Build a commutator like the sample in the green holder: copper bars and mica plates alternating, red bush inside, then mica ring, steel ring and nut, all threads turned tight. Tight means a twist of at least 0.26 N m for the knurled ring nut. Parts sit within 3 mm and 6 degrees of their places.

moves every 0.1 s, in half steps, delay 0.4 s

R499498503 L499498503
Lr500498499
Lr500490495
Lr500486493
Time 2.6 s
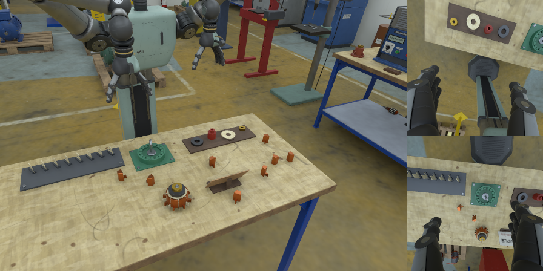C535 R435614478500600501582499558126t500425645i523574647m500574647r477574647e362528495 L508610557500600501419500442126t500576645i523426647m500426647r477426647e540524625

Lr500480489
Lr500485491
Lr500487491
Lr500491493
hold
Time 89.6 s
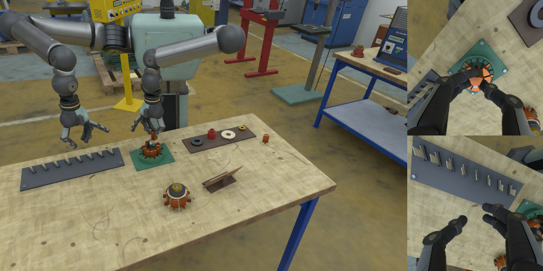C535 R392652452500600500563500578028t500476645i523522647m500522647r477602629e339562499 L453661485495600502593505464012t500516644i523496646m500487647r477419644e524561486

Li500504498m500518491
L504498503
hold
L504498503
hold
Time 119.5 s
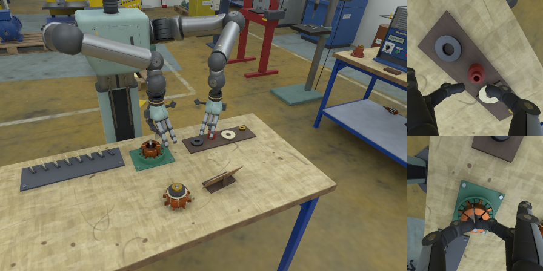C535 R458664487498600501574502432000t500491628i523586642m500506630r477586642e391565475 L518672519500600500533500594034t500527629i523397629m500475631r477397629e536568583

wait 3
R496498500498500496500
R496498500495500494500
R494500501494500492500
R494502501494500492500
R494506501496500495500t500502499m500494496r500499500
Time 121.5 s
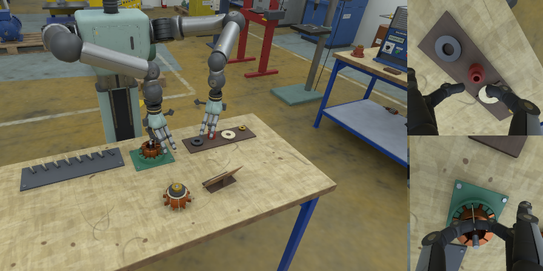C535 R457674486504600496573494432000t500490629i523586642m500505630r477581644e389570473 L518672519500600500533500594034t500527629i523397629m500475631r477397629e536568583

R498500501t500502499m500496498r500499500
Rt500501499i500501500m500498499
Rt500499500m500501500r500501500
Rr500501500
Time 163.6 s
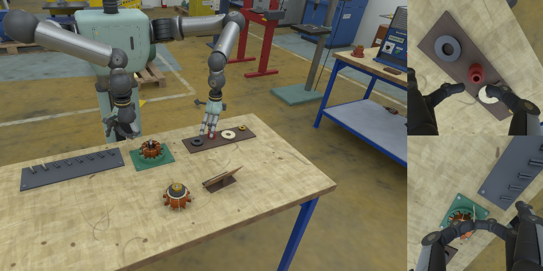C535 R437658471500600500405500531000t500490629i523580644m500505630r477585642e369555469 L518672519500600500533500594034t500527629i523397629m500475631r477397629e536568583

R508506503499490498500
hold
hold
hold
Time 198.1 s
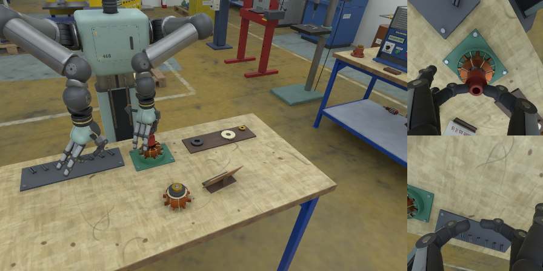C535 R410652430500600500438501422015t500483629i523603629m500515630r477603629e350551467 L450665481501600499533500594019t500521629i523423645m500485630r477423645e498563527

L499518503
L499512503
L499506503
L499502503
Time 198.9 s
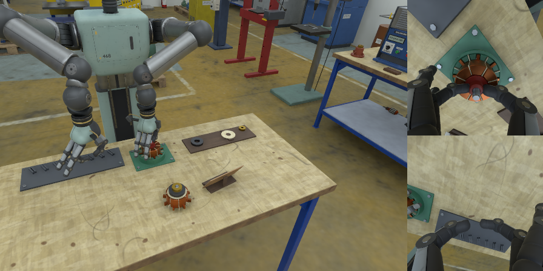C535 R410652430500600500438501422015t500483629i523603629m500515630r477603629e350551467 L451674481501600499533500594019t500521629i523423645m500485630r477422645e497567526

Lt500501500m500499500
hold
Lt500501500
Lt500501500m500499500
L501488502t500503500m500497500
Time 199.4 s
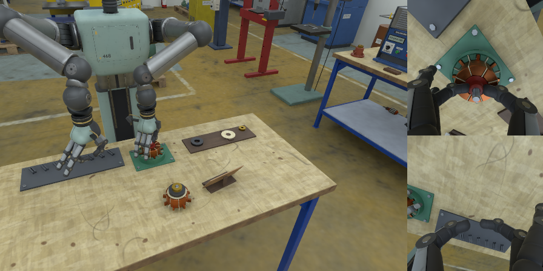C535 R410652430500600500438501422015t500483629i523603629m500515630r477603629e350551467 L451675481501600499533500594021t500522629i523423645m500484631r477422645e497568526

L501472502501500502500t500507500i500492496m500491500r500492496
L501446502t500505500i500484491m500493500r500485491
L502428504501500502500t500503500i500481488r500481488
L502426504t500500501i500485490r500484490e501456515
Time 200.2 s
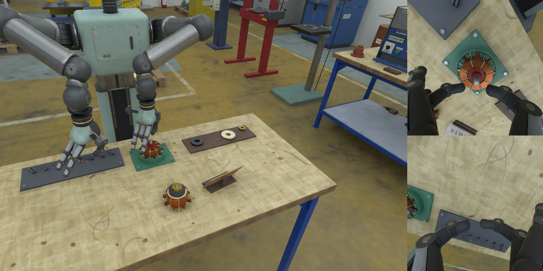C535 R410652430500600500438501422015t500483629i523603629m500515630r477603629e350551467 L451661481500600499533501594035t500528629i523405635m500475631r477404635e499559529

hold
L501498502
hold
Lt500500501
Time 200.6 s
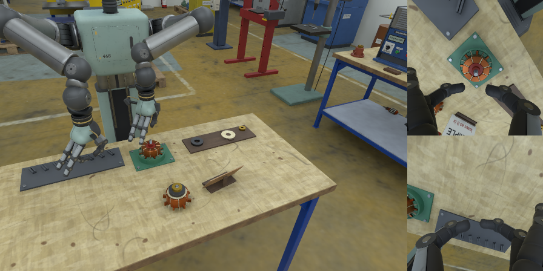C535 R410652430500600500438501422015t500483629i523603629m500515630r477603629e350551467 L451654481500600500533500594034t500527629i523398629m500475631r477397629e499556531

Lt500506507i500504503m500494506r500504504
Lt500518514i500512509m500479514r500513509
Lt500536517i500520514m500462516r500522515
Lt500541510i500523513m500459509r500524513
Lt500529504i500518509r500517509
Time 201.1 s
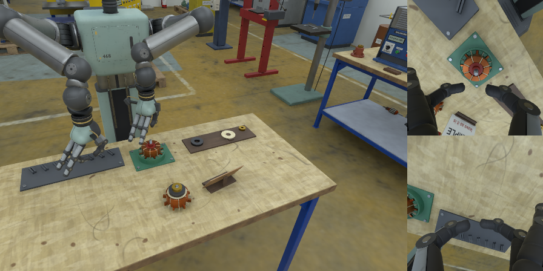C535 R410652430500600500438501422015t500483629i523603629m500515630r477603629e350551467 L451654481500600500533500594036t500528630i523399630m500474632r477398630e499556530

Lt500518498
Lt500509498m500496499
hold
L502496504t500498499i500503500m500502500r500503500
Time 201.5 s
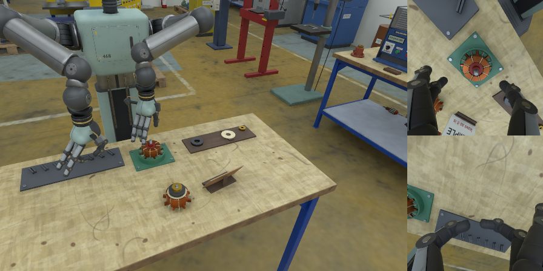C535 R410652430500600500438501422015t500483629i523603629m500515630r477603629e350551467 L451654481500600500533500594119t500567647i523422645m500430647r477422645e499556530

L504486505500502500500t500493500i500506500m500506500r500506500
L513476509500504500500t500490500i500509500m500509500r500508500
L534464519500508500500t500489500i500510500m500510500r500509500
L557458530500514500500t500491500i500510500m500510500r500510500
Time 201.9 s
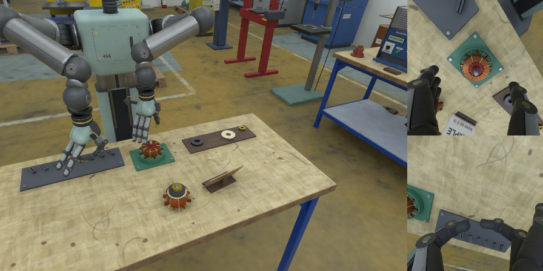C535 R410652430500600500438501422015t500483629i523603629m500515630r477603629e350551467 L451654481500600500533500594126t500574645i523426646m500427647r477426647e499556531

L584468544500522500500t500492500i500510500m500510500r500511500e560476564
L607486555500526500500i500511500m500511500r500511500e568484576
L618496561500528500500t500495500i500511500m500511500r500511500e573496587
L624500562500530500500t500494500i500505500m500505500r500509500e571504592
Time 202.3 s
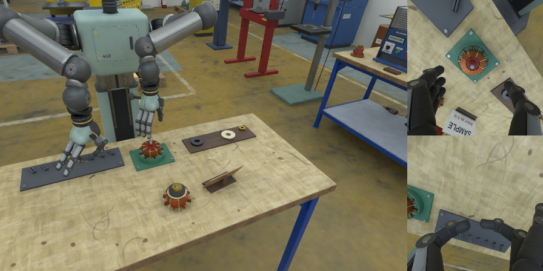C535 R410652429501600500438501422015t500483629i523603629m500515630r477603629e350551467 L458647484500600500539500592106t500562645i523438647m500439647r477438647e504552537

L624504562500532500500t500493500i500505500m500505500r500504500e563510594
L624512562500532500500t500492500i500504500r500503500e556518593
L624532562500532500500t500501500i500503500e548528586
L624550562499532498500t500502499m500501500r500501500e540534578
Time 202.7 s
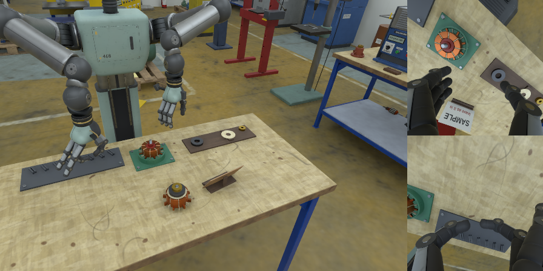C535 R410652430500600500438501422015t500483629i523603629m500515630r477603629e350551467 L482646497499600499558501582088t500556645i523450647m500451647r477450647e520550556

L624570562501532497500t500499499r500501500
L620582560499530498500r500500499e534568561
L608586554499528498500t500494500i500503500m500503500r500502500e530572557
L592580549499524498500t500497500i500501500m500501500r500501500e520566541
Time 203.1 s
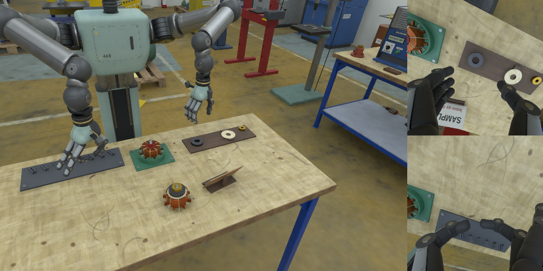C535 R410652430500600500438501422015t500483629i523603629m500515630r477603629e350551467 L509653510498600499576502565083t500553645i523453647m500453647r477453647e531555577

L567564537499518498500t500497500i500501500r500501500e510548522
L543546524499512498500i500499500m500499500r500499500e507540514
L518522509e503524501
L504508503r500499500e501508497
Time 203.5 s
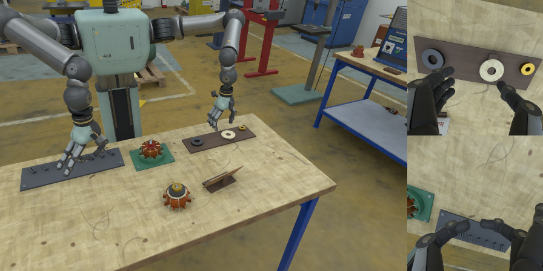C535 R410652430500600500438500422015t500483629i523603629m500515630r477603629e350551467 L533671522497600499588503548078t500550645i523454647m500454647r477454647e538570590

Le500500496
hold
hold
hold
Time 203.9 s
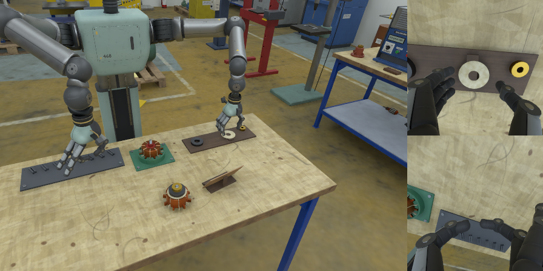C535 R410652430500600500438500422015t500483629i523603629m500515630r477603629e350551467 L539678525497600499590503543077t500548645i523454647m500454647r477454647e538575593

hold
hold
L496496500
L495496498
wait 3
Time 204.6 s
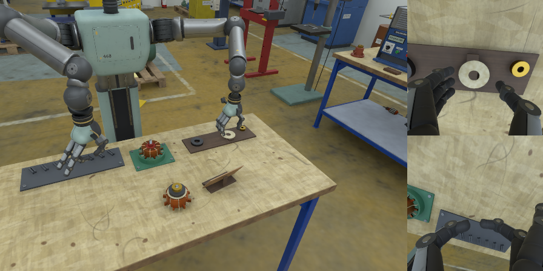C535 R410652430500600500438500422015t500483629i523603629m500515630r477603629e350551467 L539678525498600499590503543077t500548645i523454647m500454647r477453647e538575593

L495500503
L493504503
L491506504501502497500
L493508503
L496508502500500500500
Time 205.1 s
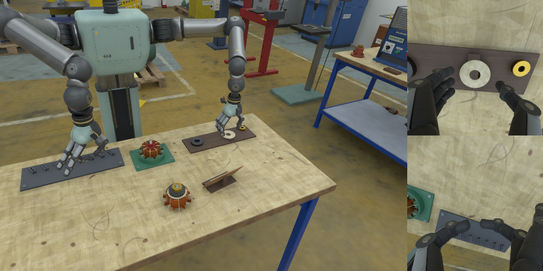C535 R410652430500600500438500422015t500483629i523603629m500515630r477603629e350551467 L538678525498600499590503543077t500548645i523454647m500454647r477453647e538575592

L498508501
L499508503
L498508501
L496508502
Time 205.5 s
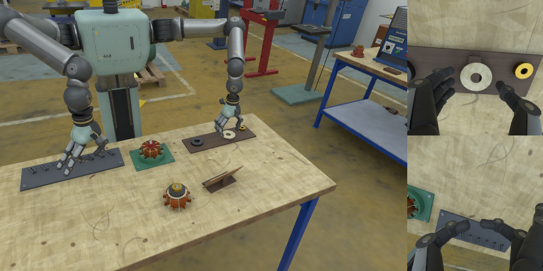C535 R410652430500600500438500422015t500483629i523603629m500515630r477603629e350551467 L537680525498600499590502543077t500548645i523454647m500454647r477453647e538576592

L496508502
L498510501e501512493
L498510501e501516493
L499510503e501518497
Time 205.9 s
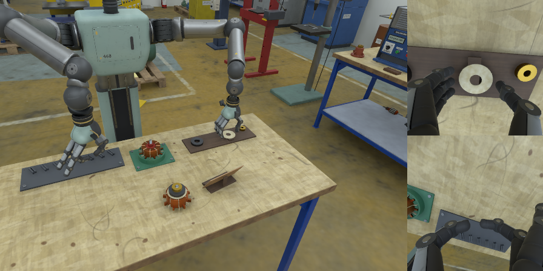C535 R410652430500600500438500422015t500483629i523603629m500515630r477603629e350551467 L537682525498600499590502543077t500548645i523454647m500454647r477453647e539577591

L498508501e500512496
L496498502e500498496
hold
L498498501
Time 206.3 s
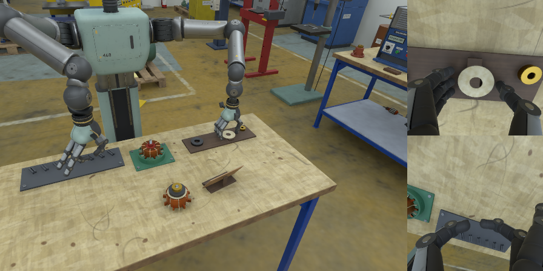C535 R410652430500600500438500422015t500483629i523603629m500515630r477603629e350551467 L537685525498600499590502543077t500548645i523454647m500454647r477453647e539579591

hold
hold
hold
L498500501t500499500i500502500m500501500r500501500
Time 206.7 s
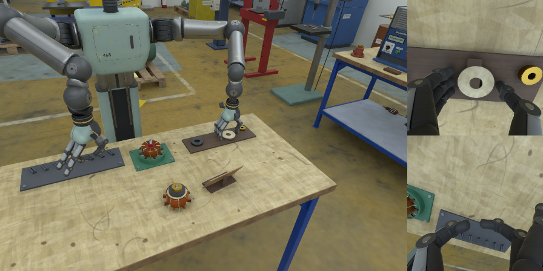C535 R410652430500600500438501422015t500483629i523603629m500515630r477603629e350551467 L537685525498600499590502543077t500548645i523454647m500454647r477453647e539579591

Lt500495500i500505500m500505500r500505500
hold
Li500505500m500505500r500505500
Lt500495500i500505500m500505500r500505500
Lt500495500
Lt500495500
Lt500497500m500501500
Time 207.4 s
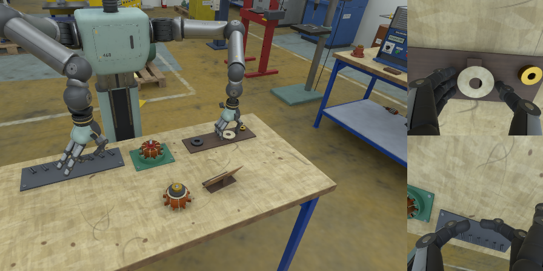C535 R410652430500600500438500422015t500483629i523603629m500515630r477603629e350551467 L537685525499600499590502543072t500546645i523458646m500458647r477457647e539579591

hold
L496500502t500497500m500502500
hold
L496490502
L493478499
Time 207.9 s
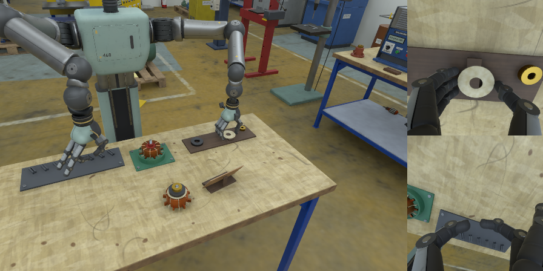C535 R410652430500600500438500422015t500483629i523603629m500515630r477603629e350551467 L537685525498600499590502543068t500545645i523462647m500460647r477461647e539579591

L480456492
L464436484
L437418471
L411410459e488454452
L391410448e479436430
L378414441e467420414
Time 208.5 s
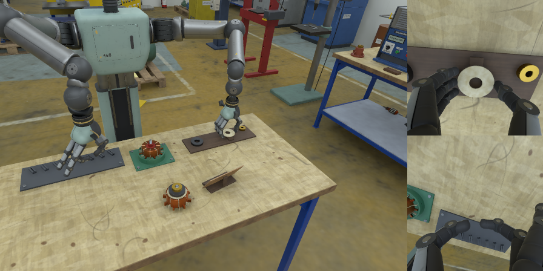C535 R410652430500600500438500422015t500483629i523603629m500515630r477603629e350551467 L535678524498600499590502543068t500544645i523462647m500459647r477461647e539576592

L373432439e457428403
L374452441e455454402
L373474439e450474397
L374490441e445488396
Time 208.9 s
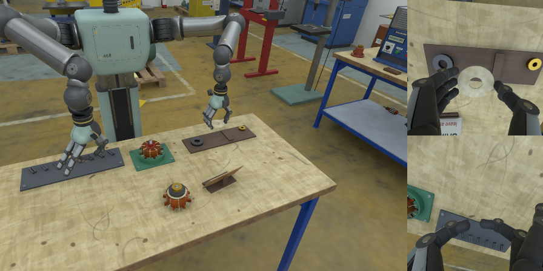C535 R410652430500600500438500422015t500483629i523603629m500515630r477603629e350551467 L515660514499600499590502543068t500544645i523462647m500459647r477461647e535563579

L376496440e437494397
L374500441e430498401
L383508446499500503500e428506410
L391518448e424512417
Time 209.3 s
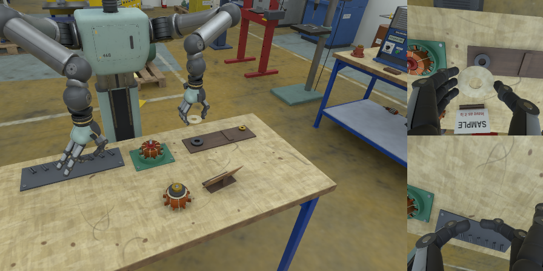C535 R410652430500600500438501422015t500483629i523603629m500515630r477603629e350551467 L489651500499600500590501543068t500544645i523462647m500459647r477461647e524556557

L411532459e436524431
L437542471
L466540485
L487532495
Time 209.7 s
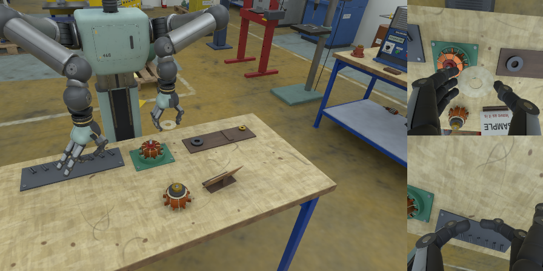C535 R410652430500600500438501422015t500483629i523603629m500515630r477603629e350551467 L463652487499600500590501543068t500544645i523462647m500459647r477461647e508556537

L496518502
L500506504
hold
hold
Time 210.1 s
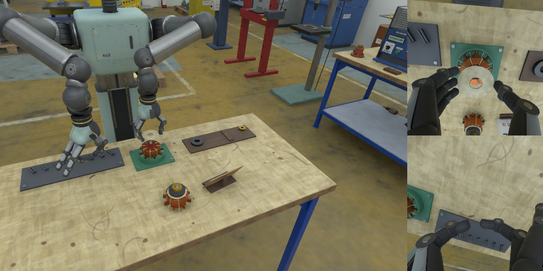C535 R410652429500600500438501422015t500483629i523603629m500515630r477603629e350551467 L451661481499600500590501543068t500544645i523462647m500459647r477461647e500562529

hold
hold
L502500504
L504500505
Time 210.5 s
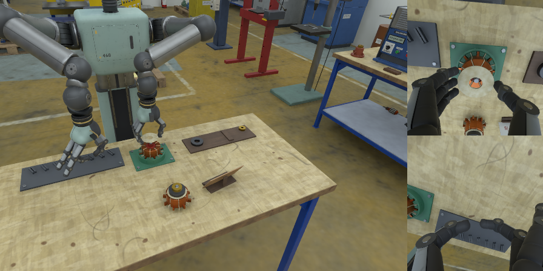C535 R410652430500600500438501422015t500483629i523603629m500515630r477603629e350551467 L450663481498600499590502543068t500544645i523462647m500459647r477461647e501563529

hold
hold
hold
hold
hold
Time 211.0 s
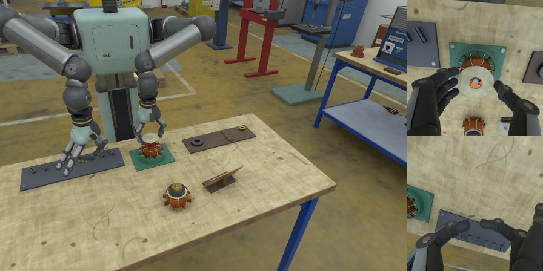C535 R410652430500600500438501422015t500483629i523603629m500515630r477603629e350551467 L451663481498600499590502543068t500544645i523462647m500459647r477461647e501563529

hold
L499500503
L498502501
L500508500
L501512502
L501516502
L499520503
L499522503
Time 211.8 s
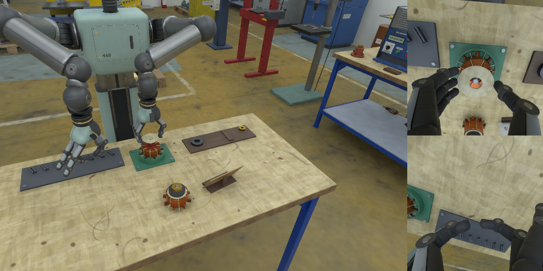C535 R410652430500600500438501422015t500483629i523603629m500515630r477603629e350551467 L451664481498600499590502543068t500544645i523462647m500459647r477461647e501563529

L501518502
L501514502
L500510504
L500504504
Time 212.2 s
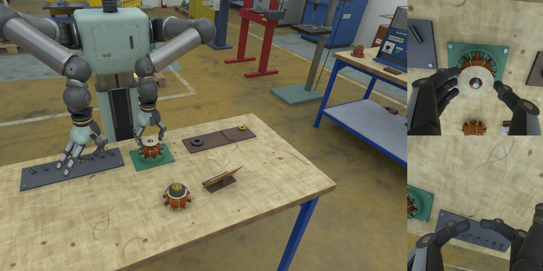C535 R410652430500600500438501422015t500483629i523603629m500515630r477603629e350551467 L451668481498600499590502543068t500544645i523462647m500459647r477461647e501566528

L501500502
hold
hold
hold
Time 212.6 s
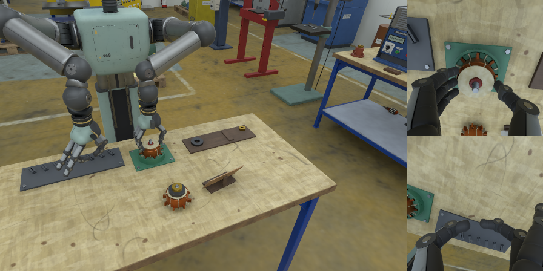C535 R410652430500600500438501422015t500483629i523603629m500515630r477603629e350551467 L451671481498600499590502543068t500544645i523462647m500459647r477461647e501568528

L499500503t500499500m500502500
Lt500499500m500500501
Lt500501500i500499500m500499500r500499500
hold
Lt500502500i500498500m500499499r500498500
Lt500502500i500498500m500498500r500498500
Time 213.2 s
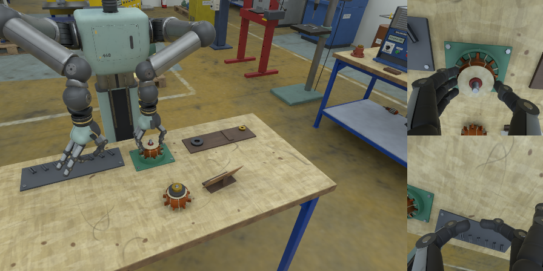C535 R410652430500600500438501422015t500483629i523603629m500515630r477603629e350551467 L451671481498600499590502543068t500544645i523462647m500459647r477461647e500568528

L501488502t500506500i500495500m500496500r500495500
L502474504t500505500m500496500
L505452506t500503500i500494500r500494500e503468510
L511438510t500499500r500496500
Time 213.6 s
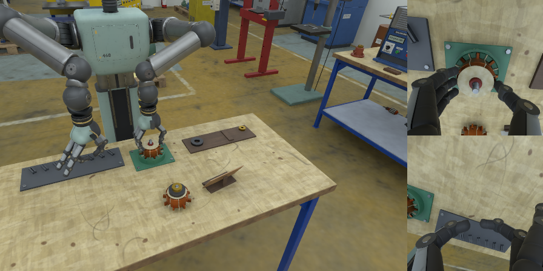C535 R410652430500600500438501422015t500483629i523603629m500515630r477603629e350551467 L451671481498600499590502543070t500545645i523461647m500458647r477460647e500568528

L531444518t500499500
L554462529t500497500i500502500m500501500r500502500
L582480545t500497500i500501500r500501500
L605498556t500497500i500502500e571496572
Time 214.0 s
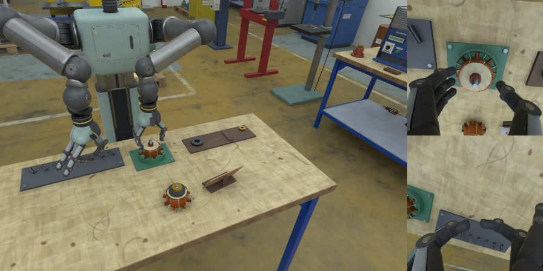C535 R410652430500600500438501422015t500483629i523603629m500515630r477603629e350551467 L452664481498600499590502543078t500549645i523456647m500454647r477455647e502562530

L616516561m500502500r500502500e572506581
L620532564t500498500i500502500e570520584
L612554561i500501500m500501500r500501500e559534576
L602568555m500501500e547540564
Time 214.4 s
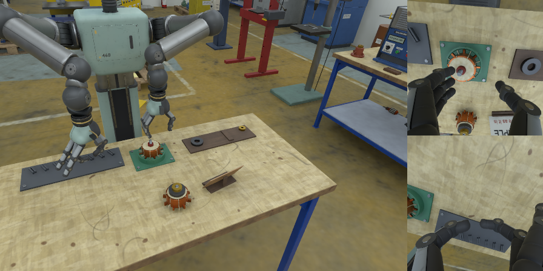C535 R410652430501600500438501422015t500483629i523603629m500515630r477603629e350551467 L465657489498600499590502543075t500547645i523455647m500454647r477455647e515559543

L575562541
L554550529
L528530516
L510514506
